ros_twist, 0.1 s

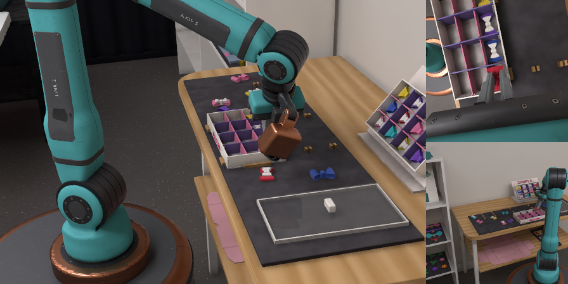R 511 22 65, -16 34 -93, 91 41 0, 12. Camera 676 -1183 658, -22 87 -45, 97 22 -5

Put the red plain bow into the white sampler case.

twist: {linear: {x: -0.001, y: 0.002, z: -0.064}, angular: {x: 0.00, y: 0.00, z: 0.00}}
gripper: {position: 0.010}
